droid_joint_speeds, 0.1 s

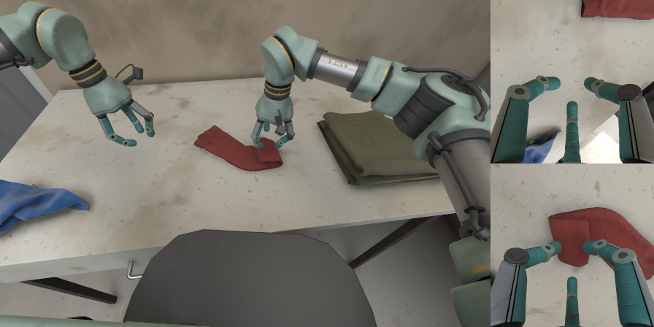R joints 90 16 -84 84 -129 116 143, 537 -41 846, 0 2 -100, 40 91 2, 56, tips 0 -26 146, 22 13 147, -48 28 147. L joints 108 58 -102 98 -99 99 -82, 491 297 897, 0 -26 -97, -1 -97 26, 39, tips 0 28 146, 24 -14 147, -24 -14 146. Torso joints 230. Base. Head 3 50. Camera 103 6 1261, 64 3 -77, 5 -100 0

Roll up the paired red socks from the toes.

[-0.09, 0.15, 0.13, 0.04, 0.09, -0.10, -0.02, 0.61, 0.000, 0.000, 0.000, 0.000, 0.000, 0.000, 0.000, 0.000, 0.000, 0.00, 0.01, 0.00, -0.01, 0.00, 0.00, -0.01, 0.72, 0.000, 0.000, 0.000, 0.000, 0.000, 0.000, 0.000, 0.000, 0.000, 0.000, 0.000, 0.000, 0.00, 0.00, 0.00]
